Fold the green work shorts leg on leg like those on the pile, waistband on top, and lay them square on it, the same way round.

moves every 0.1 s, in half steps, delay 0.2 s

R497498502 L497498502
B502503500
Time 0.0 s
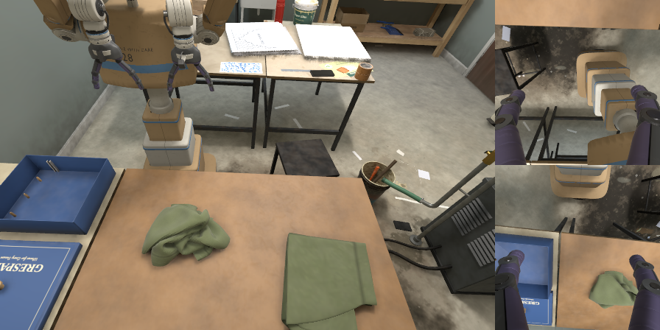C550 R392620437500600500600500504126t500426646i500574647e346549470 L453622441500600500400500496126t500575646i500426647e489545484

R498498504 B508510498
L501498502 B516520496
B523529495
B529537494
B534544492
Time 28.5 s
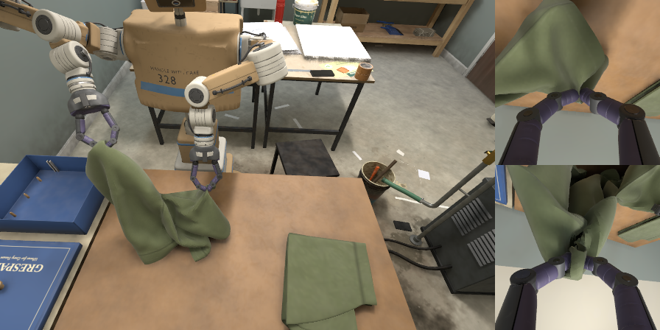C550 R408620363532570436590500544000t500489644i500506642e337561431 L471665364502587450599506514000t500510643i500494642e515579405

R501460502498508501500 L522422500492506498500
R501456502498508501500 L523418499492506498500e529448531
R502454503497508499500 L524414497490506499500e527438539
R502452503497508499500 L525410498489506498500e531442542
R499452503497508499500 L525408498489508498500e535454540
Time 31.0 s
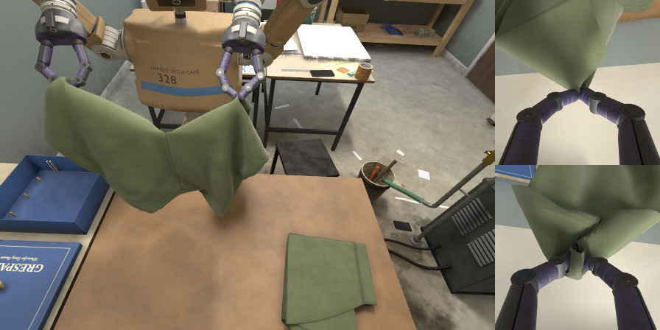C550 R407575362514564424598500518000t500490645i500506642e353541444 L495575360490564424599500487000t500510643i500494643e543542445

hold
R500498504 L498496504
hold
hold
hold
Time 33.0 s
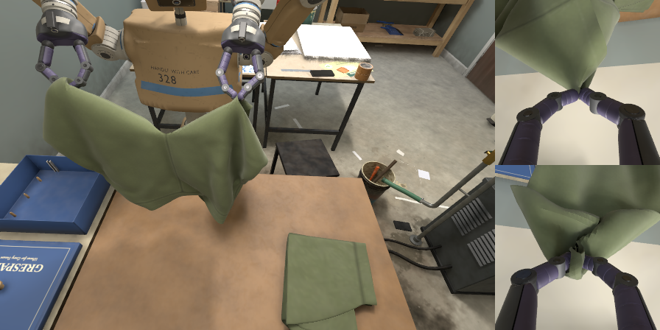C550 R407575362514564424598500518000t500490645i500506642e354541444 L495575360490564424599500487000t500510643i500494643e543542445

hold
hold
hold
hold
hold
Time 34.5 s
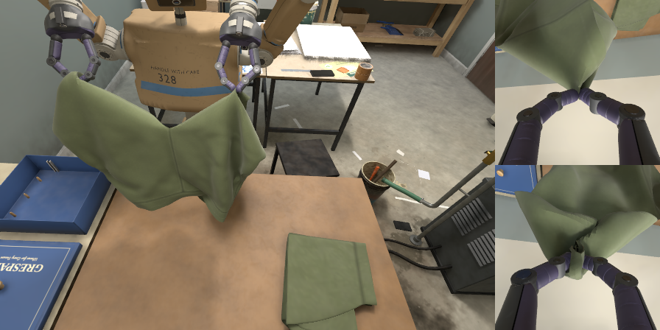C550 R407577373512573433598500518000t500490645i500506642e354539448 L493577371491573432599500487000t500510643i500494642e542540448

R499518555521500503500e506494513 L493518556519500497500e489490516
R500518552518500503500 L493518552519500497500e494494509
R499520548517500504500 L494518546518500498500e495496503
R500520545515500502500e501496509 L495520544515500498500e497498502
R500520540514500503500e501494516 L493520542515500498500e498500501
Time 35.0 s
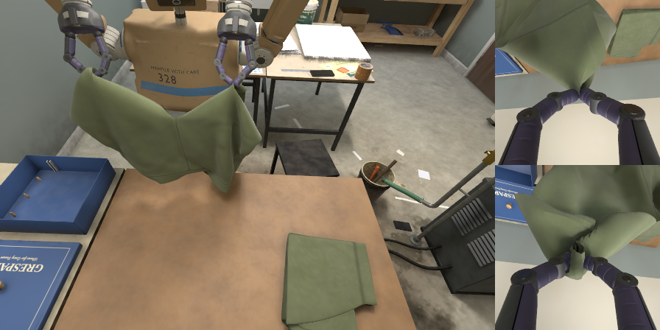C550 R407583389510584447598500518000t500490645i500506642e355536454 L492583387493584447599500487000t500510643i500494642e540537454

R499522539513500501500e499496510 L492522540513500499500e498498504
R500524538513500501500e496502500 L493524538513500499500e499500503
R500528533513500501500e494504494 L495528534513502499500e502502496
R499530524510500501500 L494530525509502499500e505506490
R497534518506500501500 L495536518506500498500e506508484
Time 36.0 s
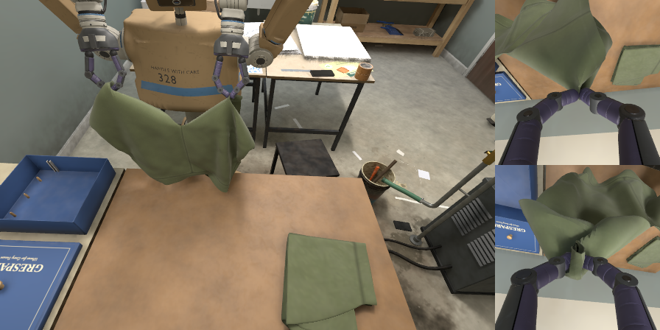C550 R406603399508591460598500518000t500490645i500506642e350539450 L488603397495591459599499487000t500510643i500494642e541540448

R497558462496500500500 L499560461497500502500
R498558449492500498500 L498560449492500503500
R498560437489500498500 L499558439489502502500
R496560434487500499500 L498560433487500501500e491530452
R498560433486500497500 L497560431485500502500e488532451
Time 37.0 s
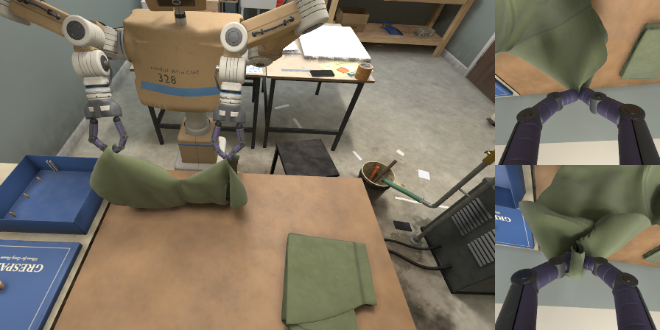C550 R405635370510584447598500518000t500489645i500506642e352555427 L487635368493584447599500487000t500510643i500494642e538554426

R496562438482500497500 L499562439482500502500e492556458
R497560440482500497500 L499560439482502502500e493560459
R497562440482500497500 L499562439482502502500
R496558441485500498500 L500558441483500503500e504576465
R497560443485500498500 L501560442485500502500e504580469
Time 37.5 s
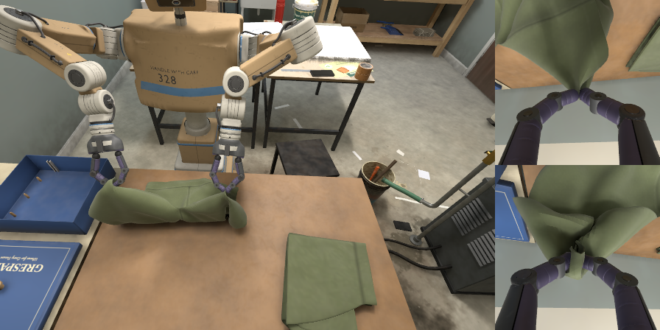C550 R405654351512575435598500518000t500489645i500506642e353573415 L487654349492575435599500487000t500510643i500494643e535571412

R498558444485500498500 L500560443485500502500e502582473
R498558444483500496500e494584480 L501558445484500501500e498578478
R496556446483498496500 L501556445484500501500e498582482
R495558447485500498500e503582486 L499558446485500502500e493580485
R499558446485500498500e511582488 L499560446483500503500e488578489
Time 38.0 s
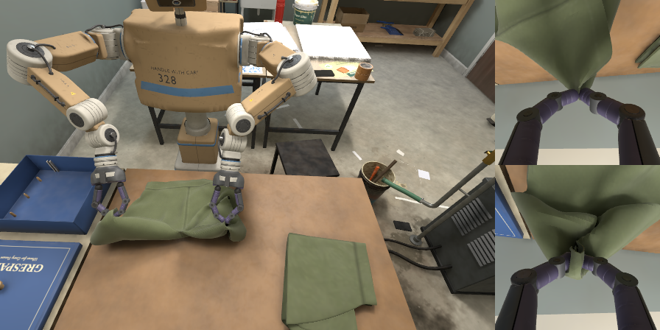C550 R404670335514567427598499518000t500489645i500506642e353591409 L487670333491567426599499487000t500510643i500494643e535591406

R499556446485500498500e515586493 L499556446483502503500e487580494
R496556448485498498500 L500556448485502502500e482578497
R496552453486498497500 L502552454487500501500e470572498
R499528472489500498500e520552502 L501530471e478548500
R501508490 L501510490496502500500
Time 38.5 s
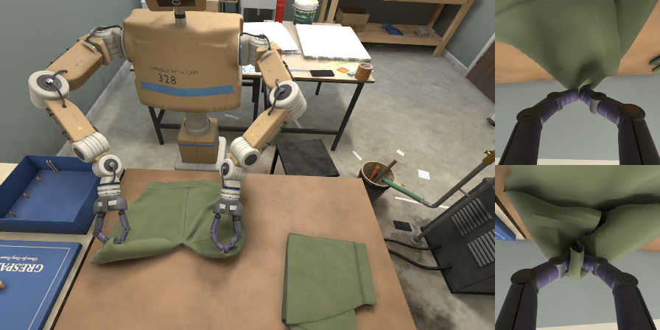C550 R404685322515559420598500518000t500489645i500506642e357607408 L486685320490558419599500487000t500510643i500494643e532607404

L500494500496502500500
hold
R499496503 L501496502
hold
hold
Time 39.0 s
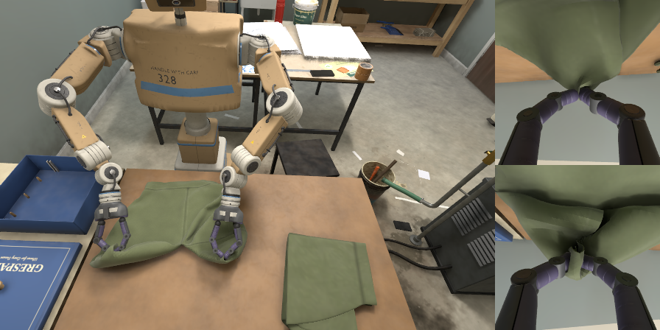C550 R404688319515556418598500518000t500489645i500506642e359614408 L486687317489555418599500487000t500510643i500494643e531612404

Rt500520489i500476486 Lt500482490i500525485
Rt500505496i500494497 Lt500497497i500506496
Rt500486501i500517504 Lt500515502i500484503
Rt500480501i500525504 Lt500521503i500475504
Rt500479502i500528504 Lt500521503i500474504
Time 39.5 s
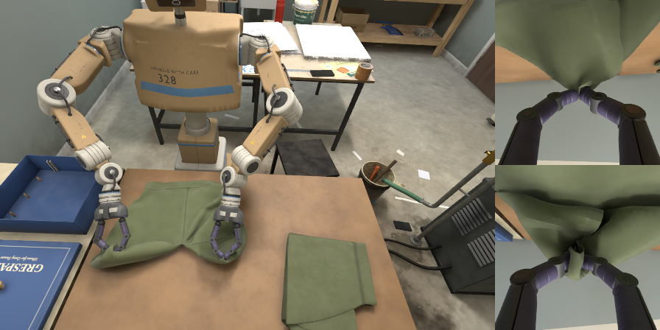C550 R404688319515556418598500518001t500488645i500506642e359614408 L486687317489555418599500487000t500511643i500494642e531613404

Rt500490500i500515501 Lt500510501i500486502
Rt500497500i500505500
Rt500501500
R499488506502500499500t500498500i500501500 L502486506502500499500t500502500i500497500
R498470511504500500500t500498500 L502468511504500500500
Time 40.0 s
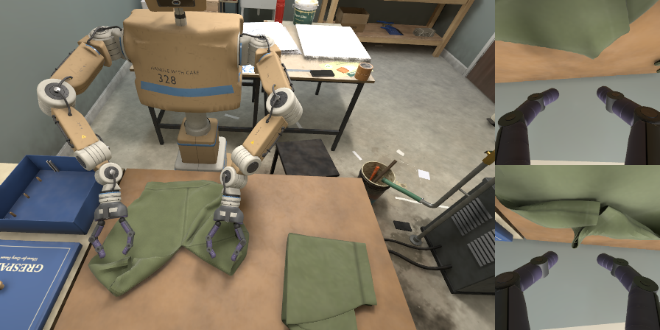C550 R404688319515556418598500518048t500468646i500532646e359614408 L486687317489555418599500487046t500532646i500469647e531613404

R496454517506500501500t500496500i500504500 L503456517507500500500t500504500i500496500
R496450524508500502500i500503500 L503452524509500499500
R497452528511500502500t500496500i500505500 L504452528511500498500t500504500i500496500
R496454531511500502500i500503500 L505454530511500498500
R497454537514500503500t500496500i500505500 L505454535513500499500t500504500i500495500e508456505
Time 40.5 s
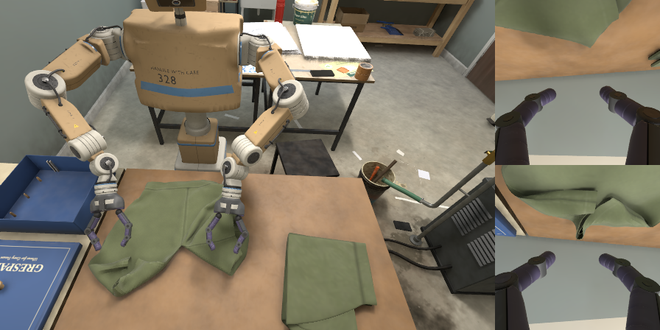C550 R403679323515560421598500518054t500464646i500535646e355607408 L487679321489560421599500487054t500536646i500465647e535606405

R497452544515500502500 L505452544515498498500e506454501
R498452556518502503500t500495500i500505500e497450502 L505452556519498497500t500505500i500495500
R497452566521506503500e502448503 L504452566522498498500
R499450577524508504500t500495500i500505500e506446506 L508450576524496497500t500505500i500495500
R500452583527508504500 L508452583526496496500
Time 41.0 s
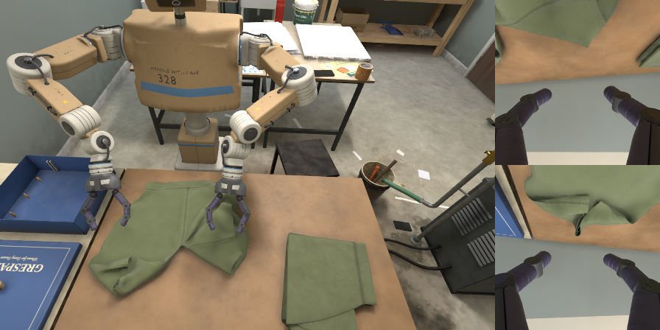C550 R402668335513570429599499517066t500458646i500541646e350596410 L488668333491570429599500487066t500542646i500459647e539595406

R498456587528508503500t500496500i500504500 L507456586527496495500t500504500i500495500
R499458588528508503500i500503500 L505458587528494496500i500497500
R498464587528508503500t500498500i500503500 L505464587528494496500t500502500i500497500
R498470582527508504500e515456509 L508470583527496497500e494450516
R497476578527508504500e516448514 L506476577527496497500e491440520
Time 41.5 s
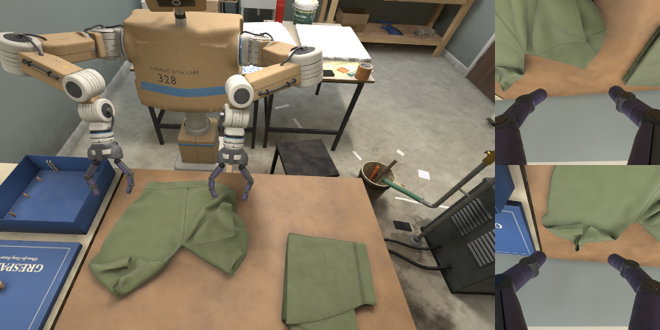C550 R402656359506585448600499510077t500453646i500547647e350581413 L490656357495585448600500491077t500547646i500453647e541581410

R498480575525506503500e516442518 L505480575527496497500e490444521
R498484572524506501500e512452519 L506484572524496497500e491454520
R499486569524506501500e508466516 L505486568524498497500e494460520
R501486568524504501500e508466516 L504486566525498498500e496470517
R500486567524504501500e505470516 L504486566523498499500
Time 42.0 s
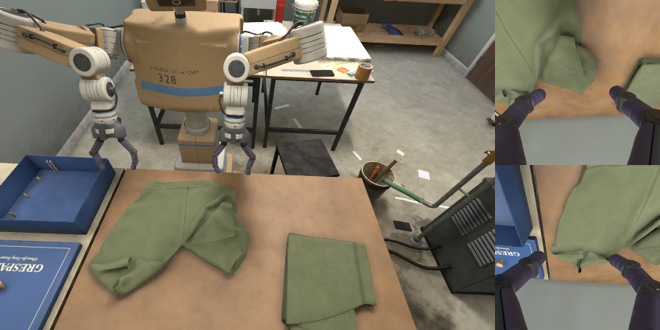C550 R401652376502593464600500504078t500452646i500547647e352570417 L492652374498593464600500494079t500548646i500452647e541569415

R499488565524504501500e500480512 L504488566522496498500
R499490565523504499500 L505490563522498498500
R497492563523504499500 L505492563523498499500
R497492563523504499500 L505492563523498499500e503484512
R499494562522504500500 L503494560523498499500e498478515
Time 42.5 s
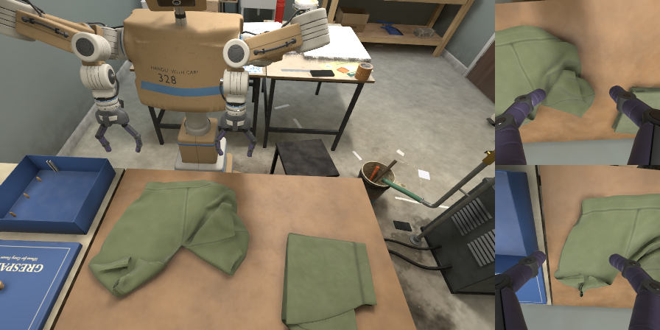C550 R400650393501598483600500501078t500452646i500547647e352563421 L494649390500598482600500496079t500548646i500452647e542563419

R498496560522504500500 L503496560521498499500
R499498548519502500500 L504496547516498499500
R501496523 L501496523
R500498507 L500498507504500500500
hold
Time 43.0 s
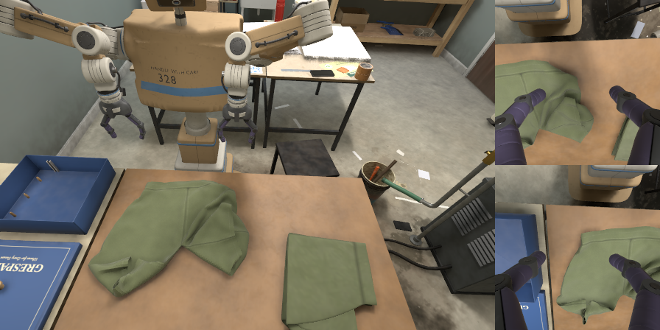C550 R400649407500600499600500498078t500452646i500547647e350563422 L495648404500600498600500498079t500548646i500452647e543560422

hold
R501504502i500499500 L494504502500506500500t500497500i500503500
R502510499t500501500 L489512502500512500500t500493500i500509500
R502516496t500505500i500493500 L487516501500518500500t500497500i500503500
R502518496t500500501i500499500 L486518500500520500500t500493499i500510499
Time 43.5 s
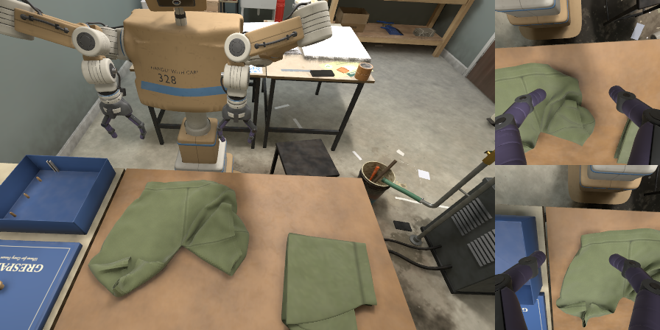C550 R400650407500600500600500498078t500452646i500547647e350563422 L494649404500600500600500495076t500546646i500454647e543561422

R504522495t500505500i500492500 L484522501500524500500t500502500i500498500
R504526495t500501500i500500501 L481526503500526500500t500501500i500498500
R504528495i500501500 L478526502498528501500t500503500
R506528494i500501500 L477528501498530501500t500499500i500499500
R505530492 L476530499500534500500t500499500i500501500
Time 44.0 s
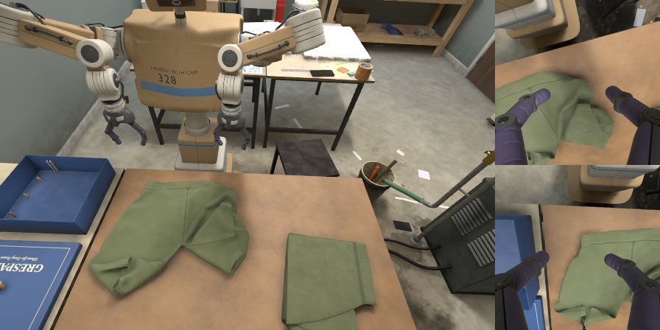C550 R401657404500600500600500498070t500456646i500543647e352568418 L489657404501600500596499472069t500543646i500457647e537564417

R505532492t500501500 L476532499500534500500
R505534492t500505500i500494500e510518486 L474534500500536500500t500496500i500507500
R505534492t500501500i500499500 L474534500498536501500t500498500i500503500
R506534491t500505499i500492499 L472536501498536501500t500494499i500508499e466518484
R506536491t500501500i500500499 L472536501500538500500t500499500i500501500
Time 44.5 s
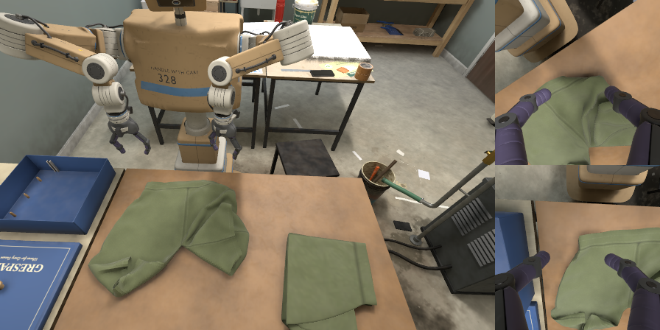C550 R402666402500600500600500498064t500459646i500540647e355573414 L482666403501600500582499443062t500540646i500461647e529570411

R506536491i500501500 L474536500500538500500i500499500
R505536492i500502500 L474536500499538503500t500500501i500498500
R505536492 L474536500498538501500t500499500
R506536491t500501500i500498500 L474534500498536501500i500501500
R506532491t500505500i500493500 L474532500500534500500t500496499i500507499
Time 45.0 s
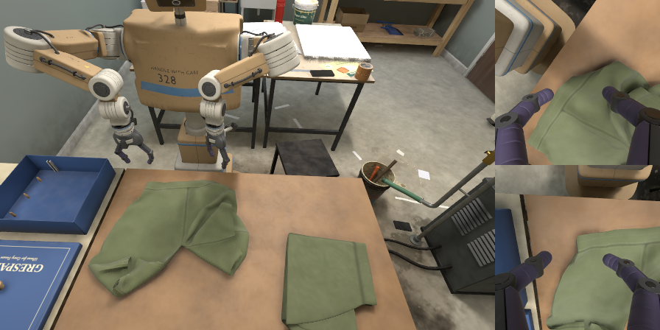C550 R403675399500600500600500498063t500460646i500539646e357579411 L476675403500600500560500420060t500538646i500462646e522574408

R505532492t500501500i500499500 L474532500500534500500t500498500i500502500
R505530492t500505499i500494499 L477532501498534501500t500494499i500507499
R505530492t500501500i500501500 L478530500498532501500t500500501i500500501
R506528494 L479528501500530500500t500500501
R504526495i500501501 L479526501500526500500t500500501i500501500
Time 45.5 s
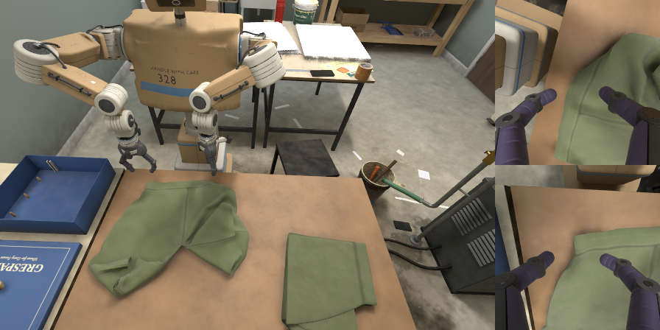C550 R405685396500600500600500498053t500464646i500534646e360586409 L469685402500600500532500405049t500533645i500468646e513581405

R504522495 L481522500498524501500t500499500i500501500e476512499
R505518497t500501500i500499500 L487520501498522501500
R503516498t500505499i500494499 L487516501498520501500t500498499
R503514498t500501500i500499500 L491514501500514500500i500501500
R502516499e508508497 L494516502500508500500t500495499i500507499
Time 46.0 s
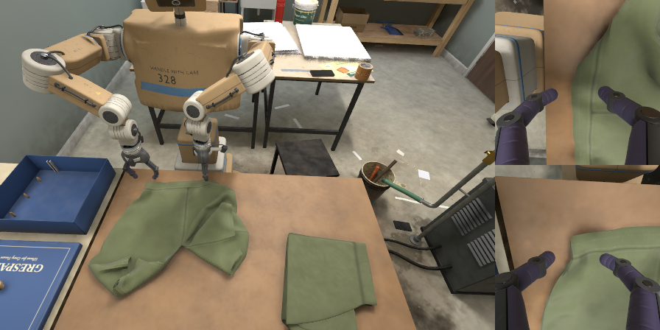C550 R406692394500600500600500498054t500464646i500535647e362591407 L464691402500600500510500400049t500534646i500468646e506585404

R501520502t500499500i500501500 L497520502t500500501i500501500
R501524502 L497526502
R501530502 L498530501t500501500
R501532502 L499532503
R499534503t500501500i500499500 L497532502
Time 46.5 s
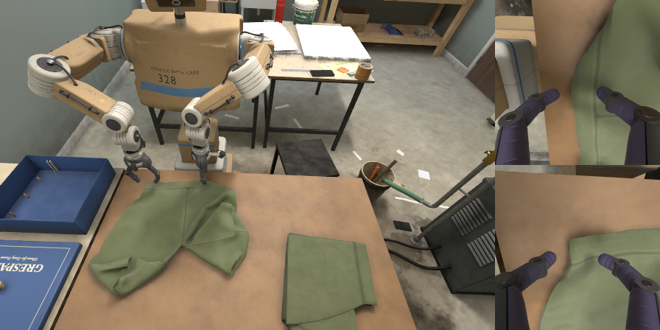C550 R406699394500600500600500498051t500466646i500533646e364596406 L462699401501600500504500400046t500532646i500469646e502591404

R501528502 L497528502
R502522503 L499522503
R501510502 L501512502
Ri500501501
Lt500500501
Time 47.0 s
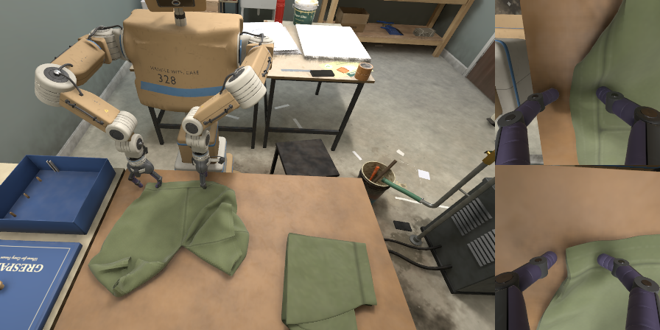C550 R406705394501600500600499498048t500467646i500532646e365601406 L462705401501600500504500400045t500531646i500469646e501596403

R499502503
Rt500504500i500497501 Lt500496501i500505500
Ri500496501 Lt500496500
Rt500504500 Lt500496500i500505500
Rt500504500i500496501 Lt500493498i500508498
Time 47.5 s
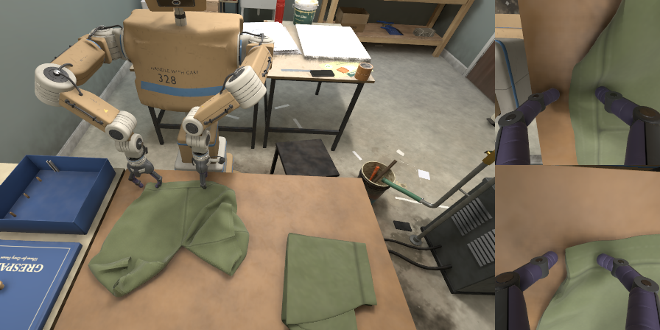C550 R407705394501600500600499498045t500469646i500531646e365601406 L462705401500600499504499400040t500529646i500472646e501597403

Rt500504500 Lt500497500i500501500
Ri500496500 Lt500494499i500509498
Rt500503500i500495500 Lt500500501i500498501
Rt500510497i500484496 Lt500501501i500497501
Rt500502500i500497500
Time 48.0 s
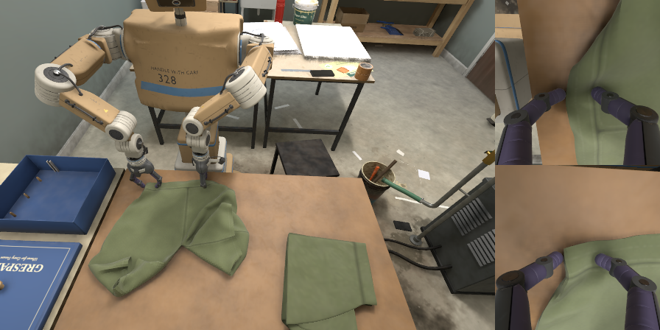C550 R407705394501600500600499498037t500475646i500529646e365601406 L462705401500600499504499400028t500524645i500480645e501597403

Rt500508498i500488498
Rt500511497i500485496
Rt500518493i500475491 Lt500496500i500505500
Rt500522490i500469485 Li500505500
Rt500516493i500476488 L500500504t500496500i500505500
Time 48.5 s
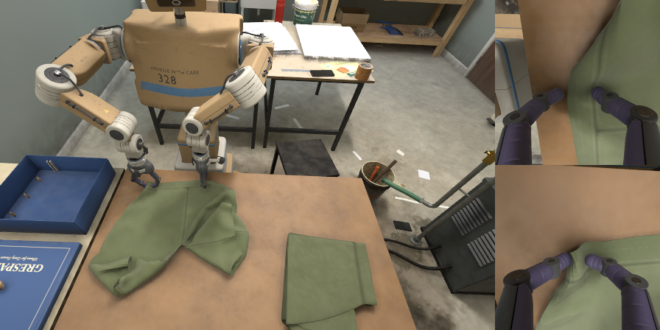C550 R406706394501600500600499498010t500487643i500514643e365602406 L462705401500600499504499400033t500525646i500475647e501597403

Rt500512496i500482492 Lt500496500i500504500
Rt500509498i500486495 Lt500496500i500503500
Rt500505499i500491497 Lt500496499i500506498
Rt500503500i500494499 Lt500487495i500520492
Rt500501500i500497500 Lt500479491i500530485
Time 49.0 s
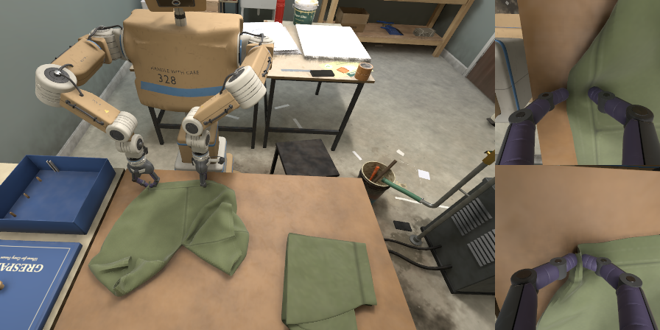C550 R406706394500600500600500498000t500493643i500510643e365602406 L462705401500600499504499400022t500521646i500482646e501596403

Rt500508497i500488496 Lt500477489i500531482
Rt500517491i500475487 Lt500480491i500525485
R499500503t500521488i500470482 Lt500480490i500525485
Rt500521488i500470482 Lt500480490i500526484
Lt500480489
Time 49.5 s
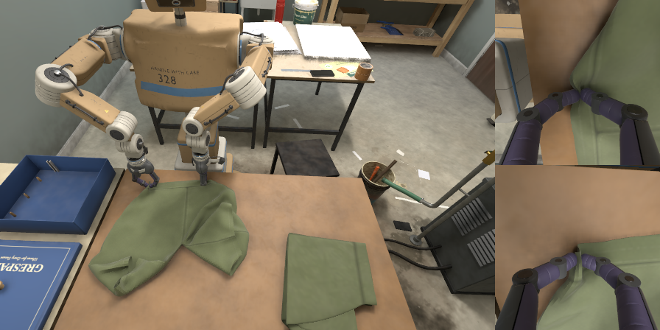C550 R406705394500600500600500498000t500492643i500509643e365601406 L462705401500600500504500400000t500511643i500495642e501597403

Rt500521488 Lt500479489i500527483
hold
hold
hold
R499494503 L499484498499500503500
